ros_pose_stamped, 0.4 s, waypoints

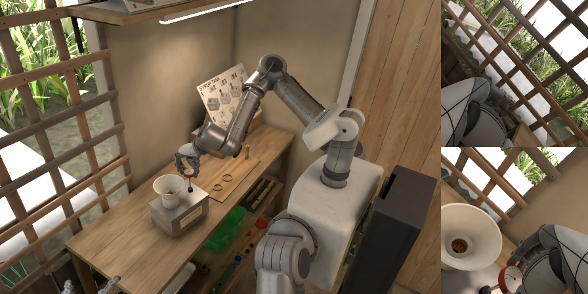R 551 37 1001, 3 -14 -99, 100 9 1, 36, tips 14 24 134, 26 76 135, 7 77 135, -11 46 60. L 448 517 986, 66 -72 -21, -70 -70 16, 104, tips 9 10 133, 25 -112 135, 7 -113 135, -11 -113 131. Base. Camera -96 691 1728, 51 -66 -56, -79 -61 1
right_pose: {position: {x: 0.5513, y: 0.0372, z: 1.0015}, orientation: {x: 0.674, y: 0.735, z: -0.043, w: 0.057}}
right_gripper: {position: 0.0363}
right_thumb: {thumb_x: 0.0142, thumb_y: 0.0239, thumb_z: 0.1339}
right_index: {index_x: 0.0260, index_y: 0.0759, index_z: 0.1353}
right_middle: {middle_x: 0.0069, middle_y: 0.0770, middle_z: 0.1352}
right_ring: {ring_x: -0.0108, ring_y: 0.0463, ring_z: 0.0600}
left_pose: {position: {x: 0.4478, y: 0.5167, z: 0.9861}, orientation: {x: 0.737, y: -0.251, z: 0.552, w: 0.299}}
left_gripper: {position: 0.1037}
left_thumb: {thumb_x: 0.0088, thumb_y: 0.0099, thumb_z: 0.1331}
left_index: {index_x: 0.0249, index_y: -0.1125, index_z: 0.1348}
left_middle: {middle_x: 0.0065, middle_y: -0.1125, middle_z: 0.1353}
left_ring: {ring_x: -0.0114, ring_y: -0.1132, ring_z: 0.1313}
base: {forward: 0.0000, left: 0.0000, turn_left: 0.000}

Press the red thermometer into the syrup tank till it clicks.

right_pose: {position: {x: 0.5511, y: 0.0373, z: 0.9963}, orientation: {x: 0.674, y: 0.735, z: -0.043, w: 0.057}}
right_gripper: {position: 0.0216}
right_thumb: {thumb_x: 0.0167, thumb_y: 0.0489, thumb_z: 0.1269}
right_index: {index_x: 0.0240, index_y: 0.0634, index_z: 0.1323}
right_middle: {middle_x: 0.0064, middle_y: 0.0645, middle_z: 0.1312}
right_ring: {ring_x: -0.0107, ring_y: 0.0463, ring_z: 0.0599}
left_pose: {position: {x: 0.4477, y: 0.5164, z: 0.9863}, orientation: {x: 0.737, y: -0.251, z: 0.552, w: 0.298}}
